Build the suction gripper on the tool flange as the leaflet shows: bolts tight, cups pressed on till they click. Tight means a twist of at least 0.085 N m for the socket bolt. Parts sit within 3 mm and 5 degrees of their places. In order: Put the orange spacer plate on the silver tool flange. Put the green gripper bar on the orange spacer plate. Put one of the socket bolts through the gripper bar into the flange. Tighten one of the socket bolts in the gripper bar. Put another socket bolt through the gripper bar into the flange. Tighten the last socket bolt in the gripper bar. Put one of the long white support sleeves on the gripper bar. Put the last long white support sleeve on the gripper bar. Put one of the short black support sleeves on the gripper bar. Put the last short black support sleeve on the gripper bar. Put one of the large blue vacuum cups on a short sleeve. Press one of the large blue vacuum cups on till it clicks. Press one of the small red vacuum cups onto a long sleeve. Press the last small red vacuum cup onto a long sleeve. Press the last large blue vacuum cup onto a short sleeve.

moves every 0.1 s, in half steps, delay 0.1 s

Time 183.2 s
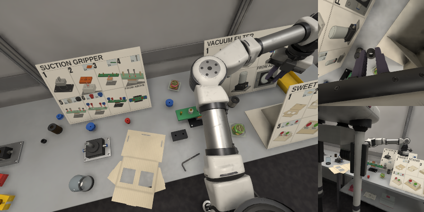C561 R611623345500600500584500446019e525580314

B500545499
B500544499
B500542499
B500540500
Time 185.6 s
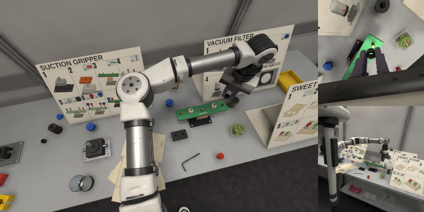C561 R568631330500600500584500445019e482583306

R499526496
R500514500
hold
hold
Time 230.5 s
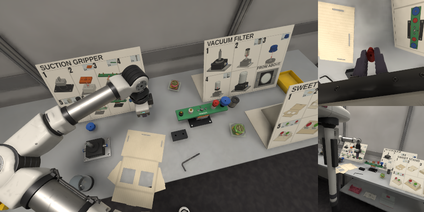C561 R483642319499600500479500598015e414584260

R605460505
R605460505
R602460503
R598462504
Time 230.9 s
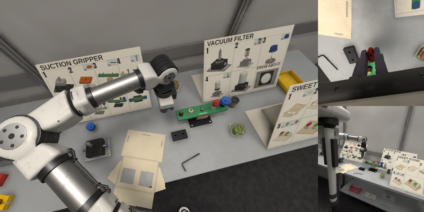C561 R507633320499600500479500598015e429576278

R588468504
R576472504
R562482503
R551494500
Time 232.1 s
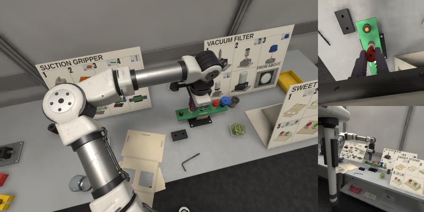C561 R532633320500600500479500598019e446574291

hold
hold
hold
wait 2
R500508502
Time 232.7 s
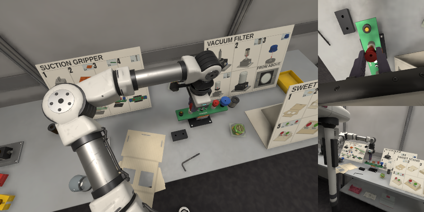C561 R532633320500600500479500598023e446574291

R500514502
R500518502
R500516500
R500514500
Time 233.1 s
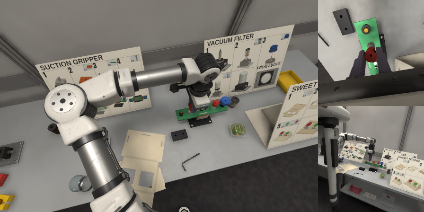C561 R532636320500600500479500598024e446575291

R500512500
R500514500e499514504
R500516500
R500520500
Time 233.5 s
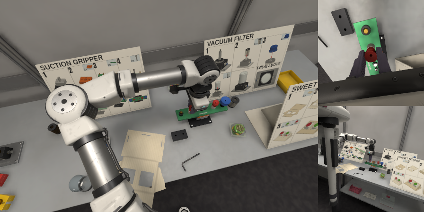C561 R532638320500600500479500598024e446577292

R500524500
R500524500
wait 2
R500514500
R500506500
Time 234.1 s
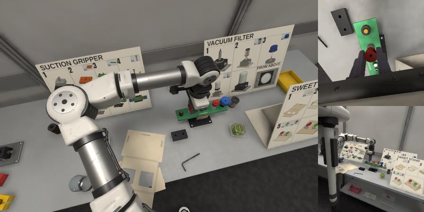C561 R532638320500600500479500598024e446577292

R500498500
R500494500
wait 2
R500492500500502500513
hold
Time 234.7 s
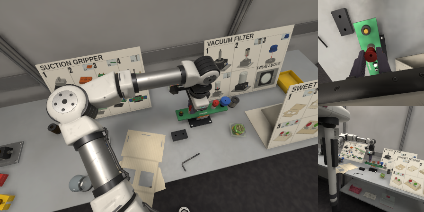C561 R532638320500600500479500598024e446577292

hold
hold
R500498500
hold
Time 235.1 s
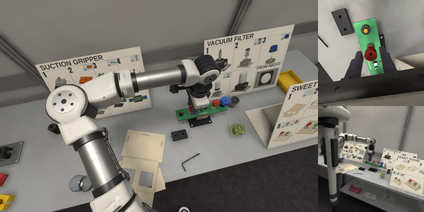C561 R532637320500600500480500598037e446577292

R500496500
R500480500
R498464500
R494452499498504500500
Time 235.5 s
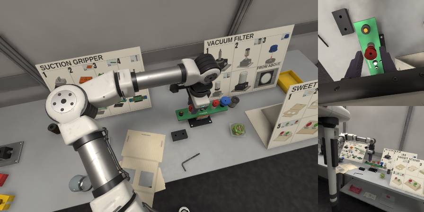C561 R532634320500600500480500598037e446575291

R481452497500508500521
R463464497500512500500
R444484496500514500500
R432500495498516500500
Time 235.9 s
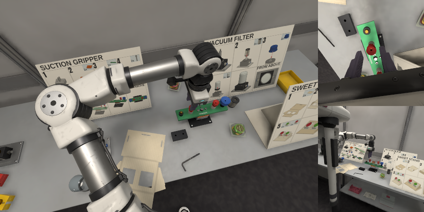C561 R526626320500600500486500599045e440573287

R419510493500520500500
R405514492500524500500
R392516490500526500500
R388516491498526500500
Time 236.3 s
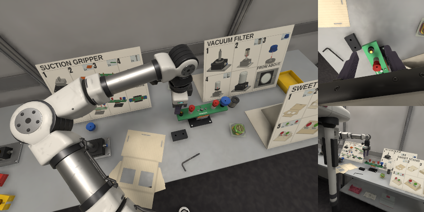C561 R512628319500600500499500600058e430576279

R386518489498526500500
R386518491500526500500
R386518489500528500500
R386516489500528502500
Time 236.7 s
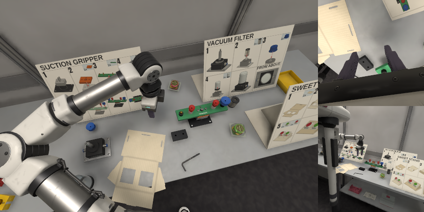C561 R488631317500600500518500598058e416583263

R386516491500526502500
R386516491500526500500
R386518489498528500500
R386518489498528500500
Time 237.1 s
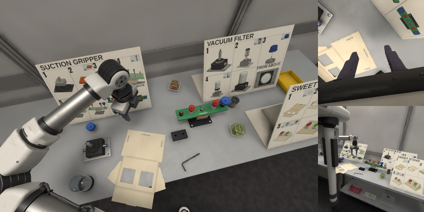C561 R465634316500600500536500593058e407589246

R386516491500528502500e485494430
R386516491500528502500e490484435
R388516489500526502500
R392516490500526500500
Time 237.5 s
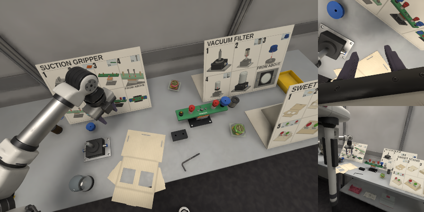C561 R438638313500600500556500583058e403590229

R401516492500524500500
R415516494500520500500
R434526494500518500500
R452540495500516500500
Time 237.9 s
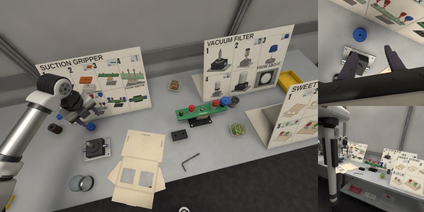C561 R421641312500600500567500574058e403593224

R469546498500514502500
R485538499500508502500
R496524499500504502500
R500512500
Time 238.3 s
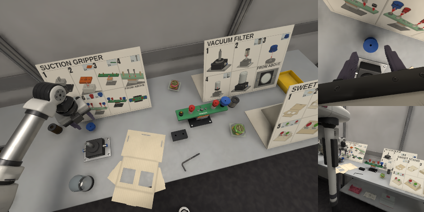C561 R414649312500600500574500567058e402597222

hold
hold
hold
R500512500
R500526500
